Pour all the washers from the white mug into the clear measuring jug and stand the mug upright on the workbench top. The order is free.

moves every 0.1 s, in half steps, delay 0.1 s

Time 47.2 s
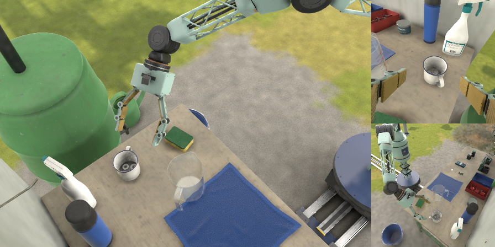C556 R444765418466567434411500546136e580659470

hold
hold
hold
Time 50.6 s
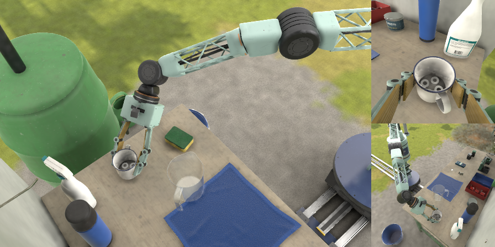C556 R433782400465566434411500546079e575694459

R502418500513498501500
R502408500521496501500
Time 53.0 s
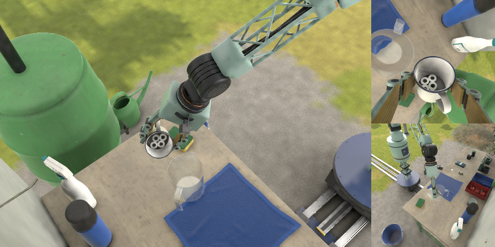C556 R468741396452588504413452514079e606611425

R558502491539498508500
R549502491539498508500
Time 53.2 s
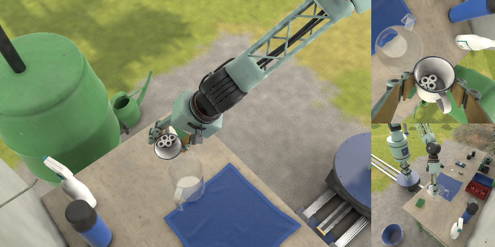C556 R476741395449584517415447504079e612607416

R540500494539498508500
R531500494537498509500
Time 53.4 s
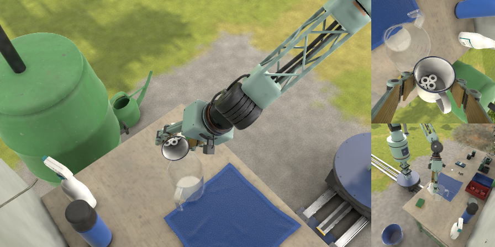C556 R479741395446581524416445498079e614606413

R522500496538498511500
R512500497538498511500
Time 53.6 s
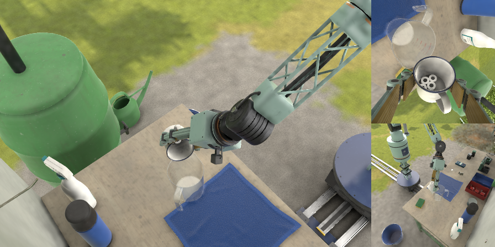C556 R482741395443575534418443490079e616607408

R503500495538498513500
R502500491536498513500
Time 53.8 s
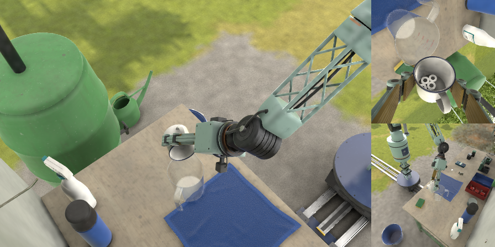C556 R483741394440568542421442481079e616610402

R501500487535498514500
R502500485535498514500
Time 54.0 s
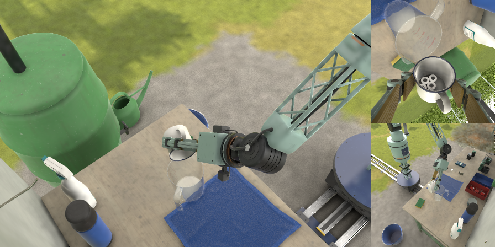C556 R483741394437560549423442473079e616614397

R502502485532498512500
R503502487530496513500
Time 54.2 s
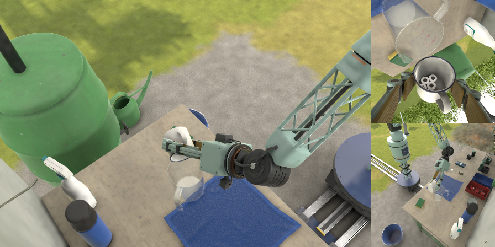C556 R483741392434551555426442465079e615619392

R503500489530496511500
R505502488528498511500
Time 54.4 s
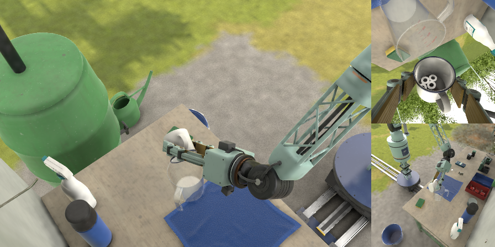C556 R483741391431542559429443458079e615624388

R504500484528498511500
R503500487526498512500
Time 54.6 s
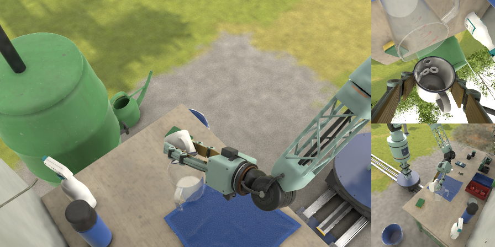C556 R484741389429532563432446451079e614631382

R501498489523498511500
R504500491521498509500
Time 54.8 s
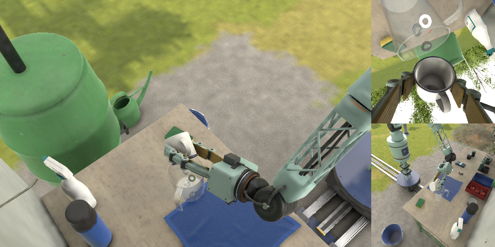C556 R484741388428526564434447447079e614634381

R504500493517498508500
R501500498512498505500
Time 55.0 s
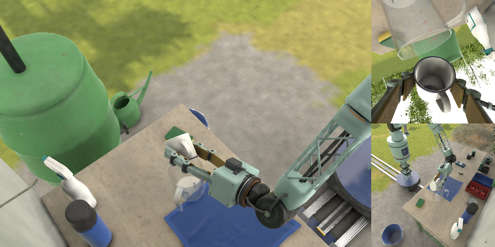C556 R485741387427520565436449443079e613638378

R500500500
hold
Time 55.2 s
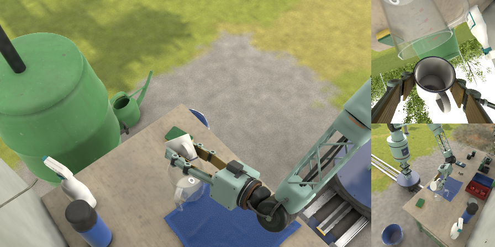C556 R485741387426516565437450440079e613640377

hold
hold
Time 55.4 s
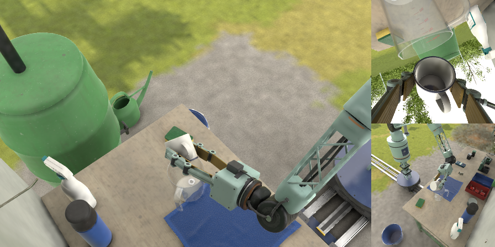C556 R485741387426516565437450440079e613641377

R499500504491502496500
R496500509480502493500
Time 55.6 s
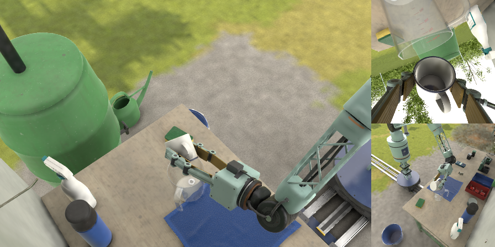C556 R485742387426517565437450441079e613641377

R494498518467504486500
R495500522456504480500
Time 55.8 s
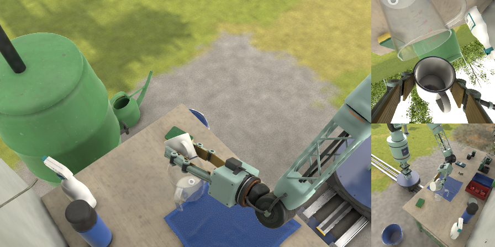C556 R484742389428527564434446448079e614635381

R496498524447506478500
R496496524443506478500
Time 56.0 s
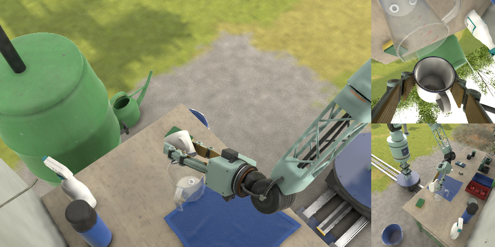C556 R484742391431538561430443456079e614630383

R497496519443504478500
R498498515441504478500
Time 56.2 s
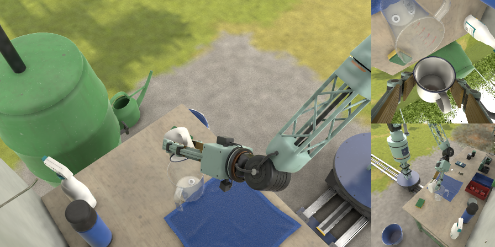C556 R483742394437558551424441473079e615617395

R490498509443504479500
R477500506446504481500
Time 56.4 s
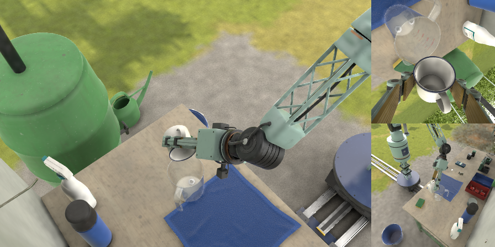C556 R483742394442571540420442487079e616610403

R464498503452504483500
R453496504458502488500
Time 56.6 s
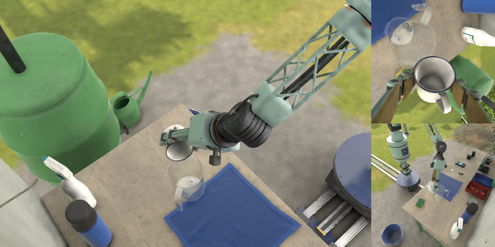C556 R480742395446579531417445496079e615608407

R448496507461502492500
R442498509461502493500
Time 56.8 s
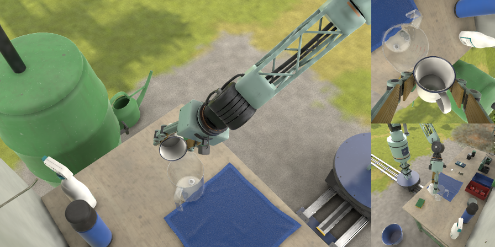C556 R474741395451586518414450507079e611609416

R436500508463502493500
R434502507463502493500
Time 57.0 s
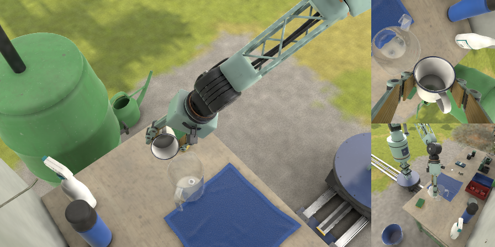C556 R467741396454589507412454514079e606612422

R430506508461502493500
R424516509459502494500
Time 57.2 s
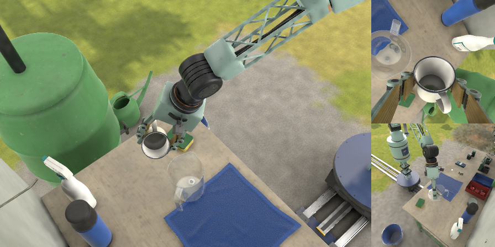C556 R460741397458591496411459522079e601618428

R418526511457502494500
R421536508456502497500
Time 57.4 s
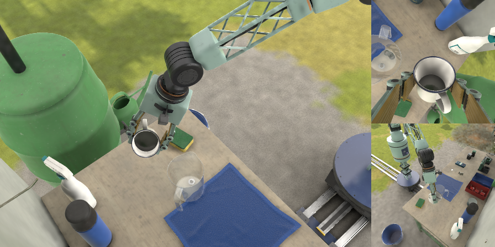C556 R452744398461591485410466528079e594628434

R431542505456502497500
R437548504458504498500
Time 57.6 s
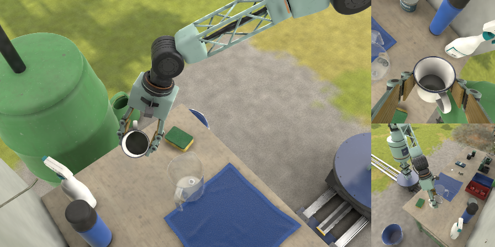C556 R445747399463589472410473534079e588640440

R443558504458504496500
R455566503458504496500
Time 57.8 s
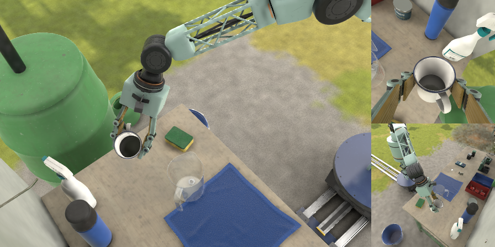C556 R440752399464586464410478538079e585646443

R464570503456504499500
R473580501458504498500
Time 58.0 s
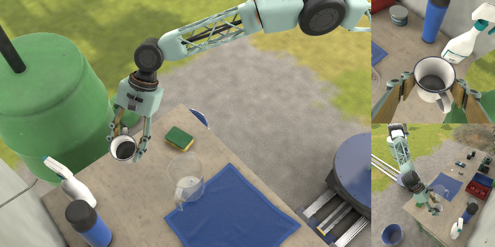C556 R435760400466580450410488543079e579666451

R485596500460504498500
R494602500467502498500
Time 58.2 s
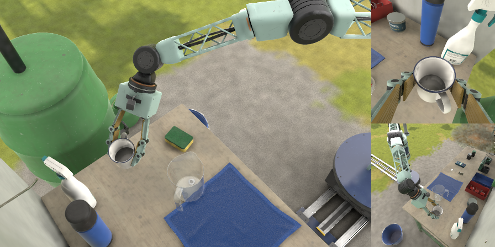C556 R433769400466573441411495545079e577679455

R500586498477502500500
R502560500
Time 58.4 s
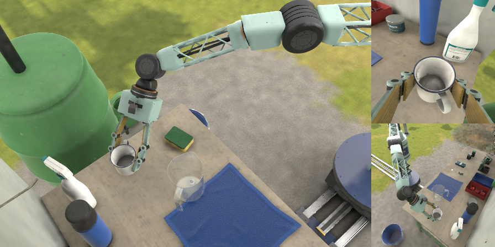C556 R433777400466569436411499546079e576686457

R502540500
R502528500
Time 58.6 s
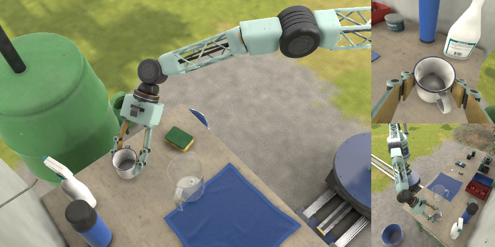C556 R433782399466567434411500546079e575692459

R502518500
R500510500
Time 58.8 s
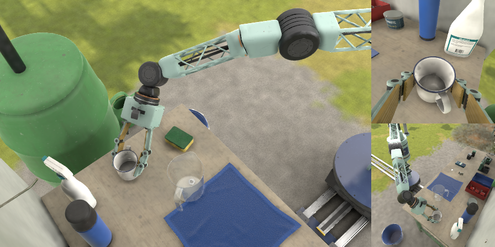C556 R433785399466567434411500546079e575695459

hold
hold
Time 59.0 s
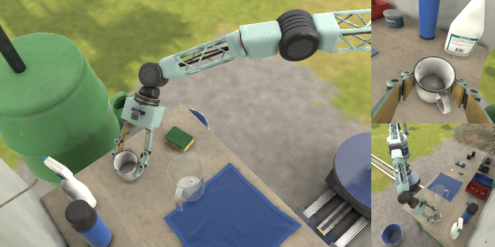C556 R433786399466567434411500546079e575696459

R502502500500500500540
R502502500500500500540
